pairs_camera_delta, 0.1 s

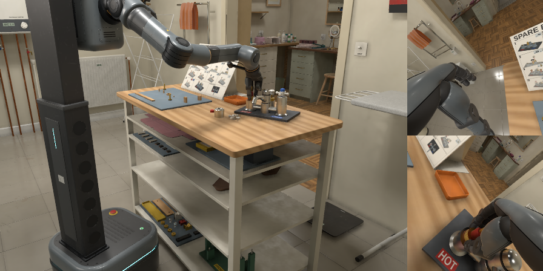R 220 -181 1570, 1 94 33, 41 -30 86, 22, tips 20 27 123, 25 66 125, 6 65 124, -13 42 57. L -314 -642 2025, 1 94 33, -47 30 -83, 96, tips 17 13 122, 29 -106 123, 6 -107 125, -18 -107 121. Base. Camera 1288, -1 -94 -34

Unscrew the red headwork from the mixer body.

R: position x=-2 y=+0 z=+0 rotation rx=-0.1 ry=-9.4 rz=-2.8 grip=-15 thumb thumb_x=+2 thumb_y=+41 thumb_z=-20 index index_x=-2 index_y=-25 index_z=-9 middle middle_x=+0 middle_y=-21 middle_z=-11 ring ring_x=+0 ring_y=+1 ring_z=-1 | L: position x=+0 y=+0 z=+0
